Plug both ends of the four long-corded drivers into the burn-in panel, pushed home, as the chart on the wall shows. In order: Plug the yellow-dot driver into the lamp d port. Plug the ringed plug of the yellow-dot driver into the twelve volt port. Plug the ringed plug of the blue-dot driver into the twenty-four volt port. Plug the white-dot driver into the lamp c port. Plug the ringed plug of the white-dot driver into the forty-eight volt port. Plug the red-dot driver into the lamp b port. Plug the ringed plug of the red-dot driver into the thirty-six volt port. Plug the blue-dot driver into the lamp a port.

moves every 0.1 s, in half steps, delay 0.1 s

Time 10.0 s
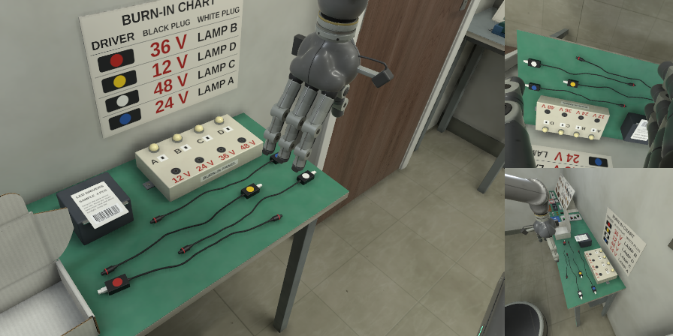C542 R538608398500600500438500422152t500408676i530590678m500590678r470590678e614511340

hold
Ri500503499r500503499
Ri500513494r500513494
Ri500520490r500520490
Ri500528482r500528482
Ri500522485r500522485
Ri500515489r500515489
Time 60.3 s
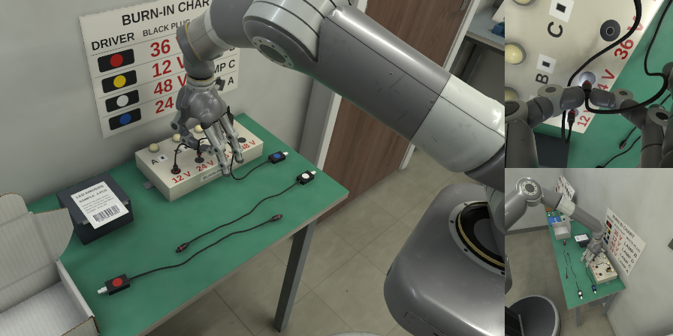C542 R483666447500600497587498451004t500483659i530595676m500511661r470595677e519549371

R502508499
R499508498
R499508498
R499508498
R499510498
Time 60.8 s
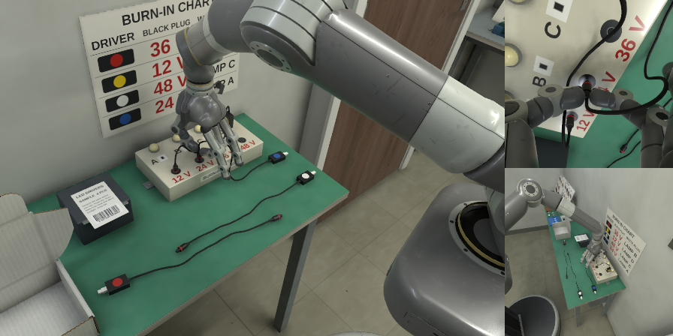C542 R484668447500600497587498451004t500483659i530595676m500511661r470595677e518550371

R500514500
R500516500
R500520500
R502524499
R502526499
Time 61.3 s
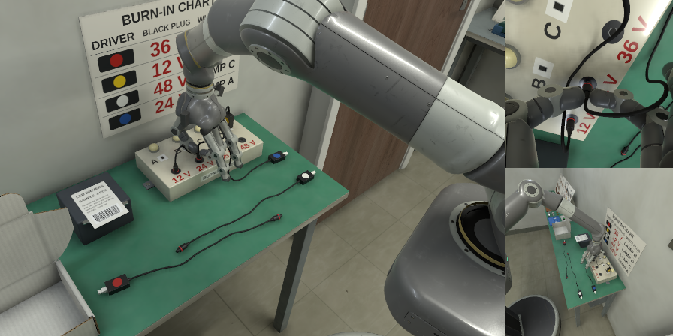C542 R483670447500600497587499451004t500483658i530595676m500511660r470595677e518551372

hold
hold
R501510498
R501502498
R501496498
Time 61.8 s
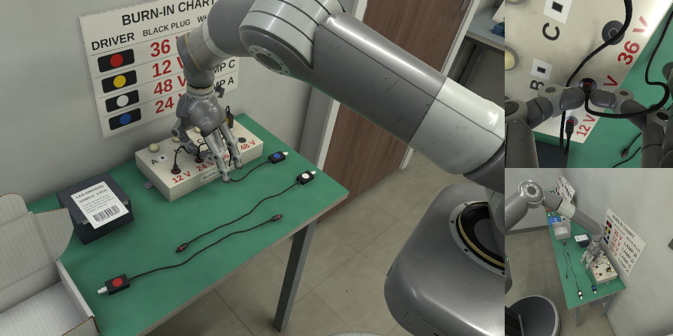C542 R483670447500600497587499451005t500483658i530595676m500511660r470595677e518551372

R502494499
R500494500
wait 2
R500498500t500512493i500503499m500482489r500503498
R500500500t500505496i500514492m500493494r500514492
Rt500497498i500523486m500505498r500524486
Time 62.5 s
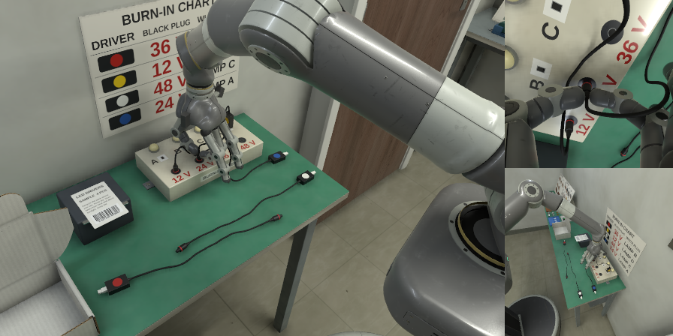C542 R484670447500600497587498451004t500483659i530599675m500511661r470598675e518551372

Rt500494499i500519488m500510499r500521487
Rt500493500i500516489m500511500r500516489
R500496500t500495501i500510492m500508501r500507494
R500480500i500507494m500503500r500508492
R500460500r500505496
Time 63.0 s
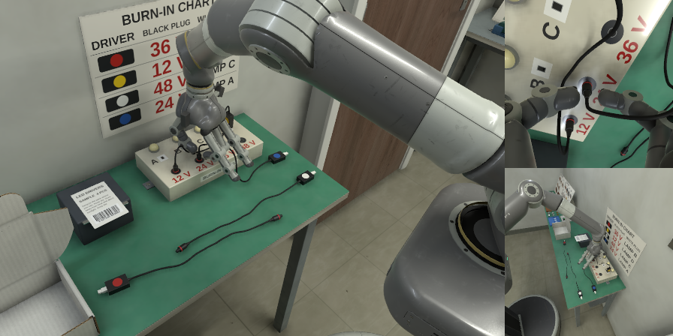C542 R483668447500600497587498451021t500477658i530623659m500521660r470621661e518550371

R501438498502500499500i500503497m500499500r500505496
R502426499504500499500
R500422500t500501500r500502498
R500428500502500501500
R501442502r500502498
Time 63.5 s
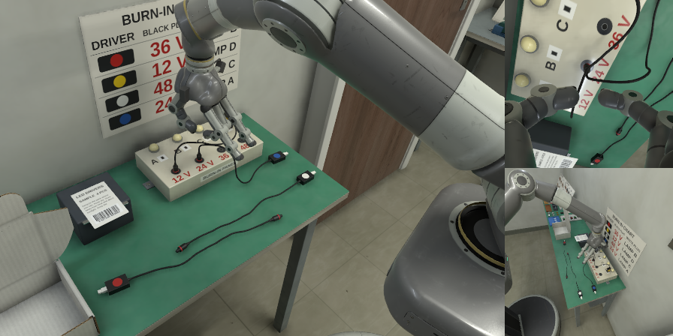C542 R483649447499600500587500451020t500477658i530622659m500520660r470623659e523539366

R502458499
R500478500
hold
R500500500502500499500
hold
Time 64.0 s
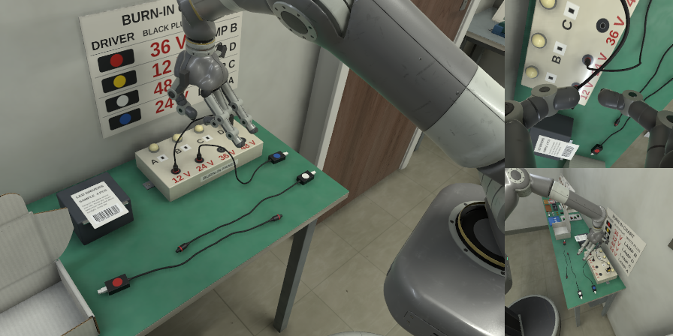C542 R484644447500600500587500451020t500477658i530622659m500520660r470623659e524536365

hold
R525494501500504500500t500496500m500504500
R555490503498508499500t500492500m500508500
R580496502498512499500
R593508504499514498500
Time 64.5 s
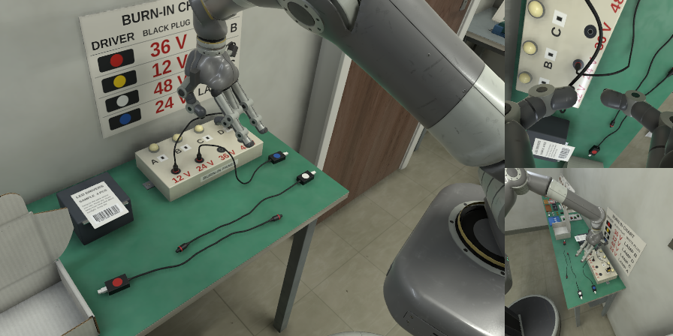C542 R494642447500600500584500446031t500472658i530622659m500526660r470623659e527532364

R597526503499514498500
R597538503498514499500
R595546504498514499500
R590548503499514498500
R590550501499512496500
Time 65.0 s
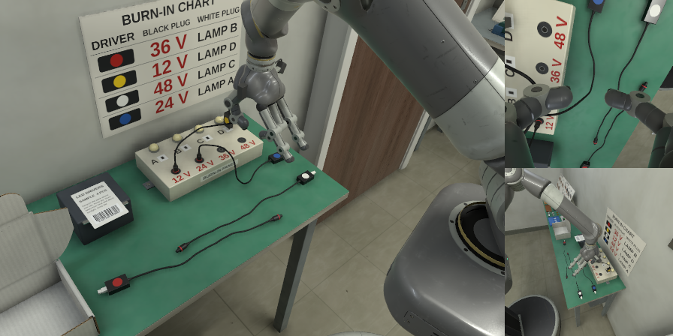C542 R520653448500600499576499436036t500469658i530622659m500528660r470623659e531528367

R588552501499512498500
R587556504499514498500
R586560502499512498500
R580562502499510498500
R573562502499510498500
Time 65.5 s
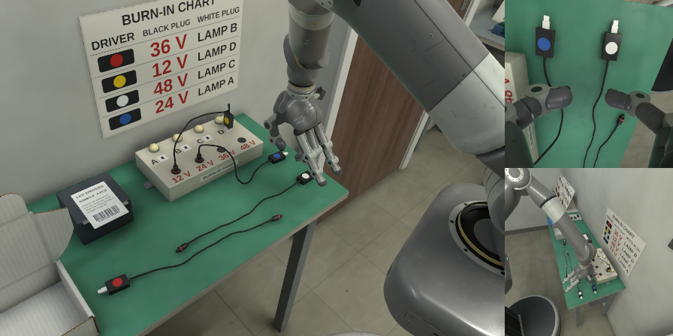C542 R544669448502600497569497428036t500469658i530622659m500528660r470623659e531532378

R557552502499510498500
R540540501
R520522498500502500500
hold
hold
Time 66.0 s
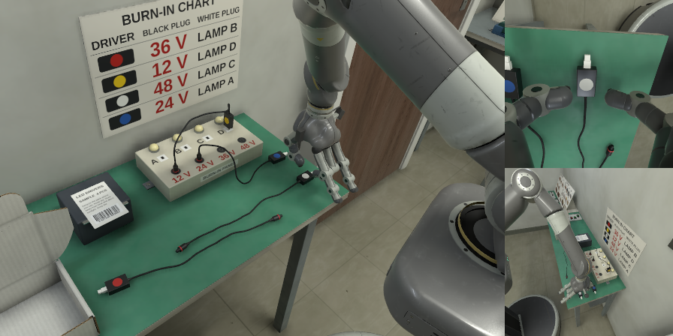C542 R553678448502600497565496424036t500469658i530622659m500528660r470623659e532536386

hold
R499520502500504500500
R497540505
R497542505502502499500
R499530502
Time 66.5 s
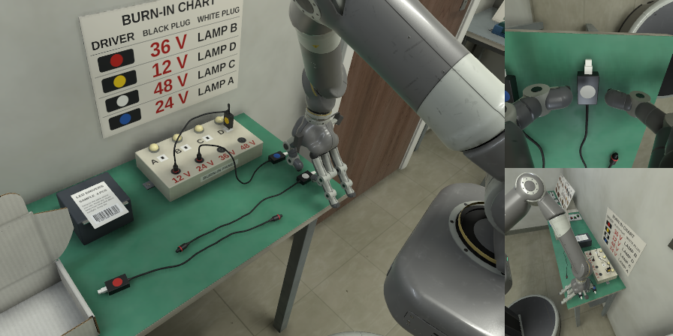C542 R553685449502600497564496423036t500469658i530622659m500528660r470623659e530541389

R502516499
hold
hold
Rt500505501i500502498m500496500r500502498
Rt500506500m500495500
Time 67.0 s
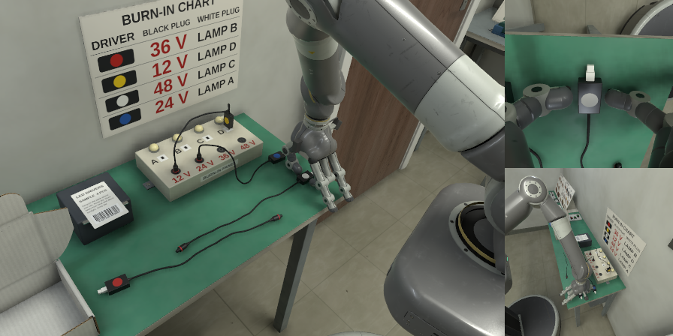C542 R553686449502600498564497423034t500470657i530622659m500528660r470623659e530542389

Rm500495500
Ri500503497m500495500
Rm500495500
Rt500502501m500495500
Rt500498500m500499499
Rt500500499i500501499m500496497r500499500
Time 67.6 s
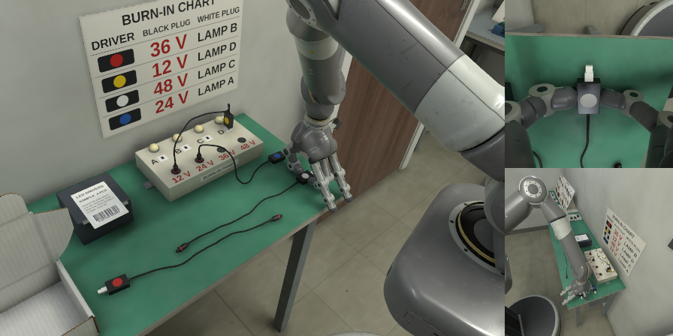C542 R553686449502600498564497423023t500475658i530621660m500521661r470622659e530542389

Ri500497503r500495504
Rt500503499i500494505m500495498r500494505
R498500501i500494505m500496499r500496503
Ri500494504r500497502
Ri500496503
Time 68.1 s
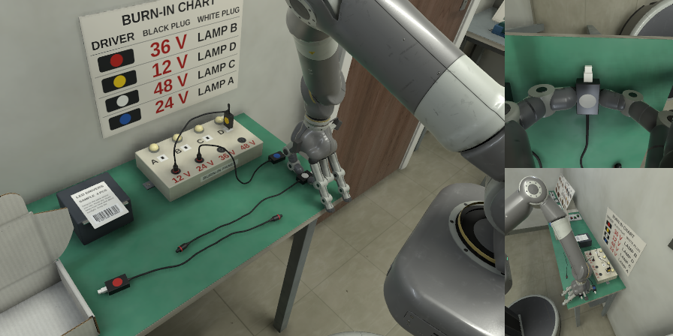C542 R553687449502600498564497423022t500475657i530615666m500521659r470613667e530543389

Rt500502500i500497502m500495499
Ri500496503r500501499
R500502500i500498501
hold
R500500500
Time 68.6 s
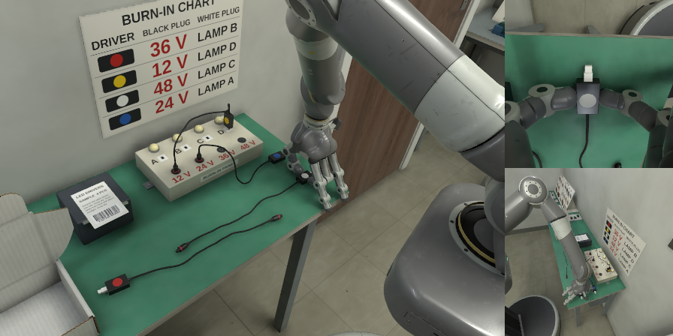C542 R553687448502600498564497423022t500475657i530609669m500520660r470609669e530543389

R500494500i500497502
R500488500t500503499i500495503
R500482500
R498480501500502500500
R492472507501506498500i500498501
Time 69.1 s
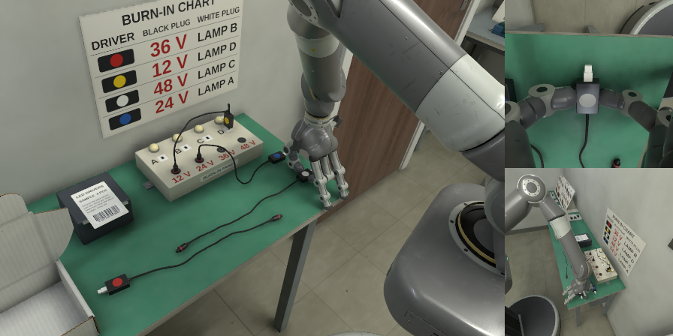C542 R553684448502600498564497423022t500475657i530605672m500520660r470606671e530540388

R482464516503510495500
R463464532507518488500
R449468546511526482500i500498501
R438468551512530478500
R436468552510530478500
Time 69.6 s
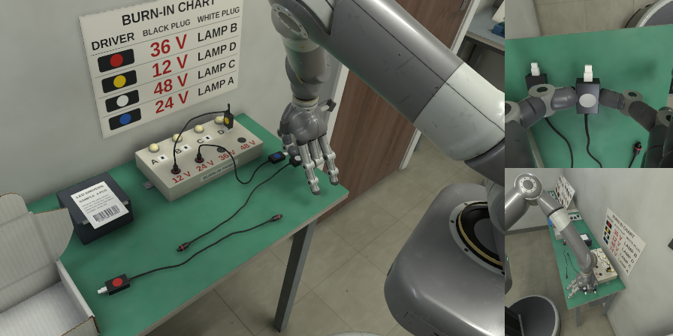C542 R544674457513599503549496413022t500475657i530603673m500520660r470606671e521548376

R437474554508530477500i500498501
R442484552508530477500
R452498543507524481500
R467506530505518488500
R484506515502510493500
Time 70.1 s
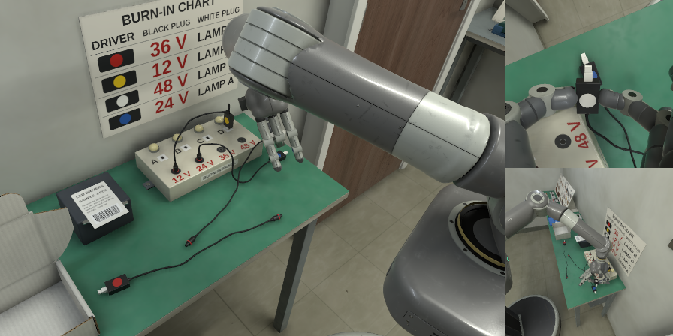C542 R529669470533594503524495403022t500475657i530601674m500520660r470606671e514567377

R495504506
hold
hold
hold
hold
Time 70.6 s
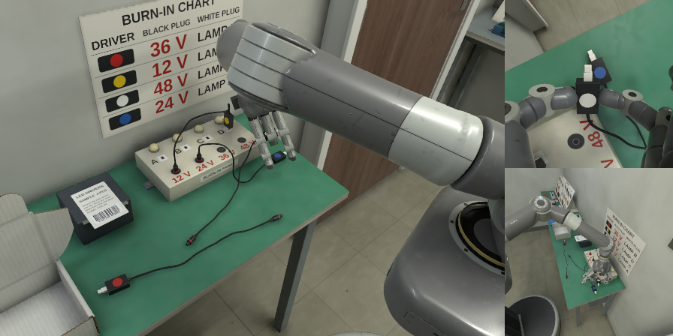C542 R528670471535594503521495402022t500475657i530601674m500520660r470606671e514569378

hold
hold
hold
hold
R504516499
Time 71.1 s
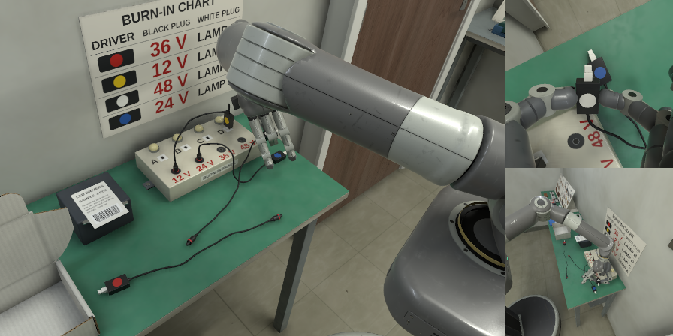C542 R528670471534594503522495402022t500475657i530601674m500520660r470606671e514569378

R506532500501498502500
R504536501
R502530499
R496524499
R491518498
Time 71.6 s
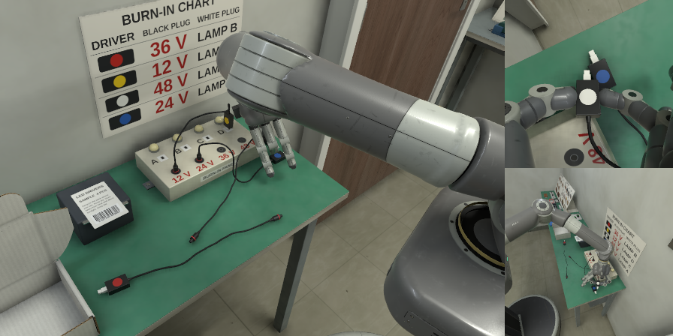C542 R529678471534594503522495403022t500475657i530601674m500520660r470606671e514573379

R495510497
hold
Ri500499500m500494497
hold
hold
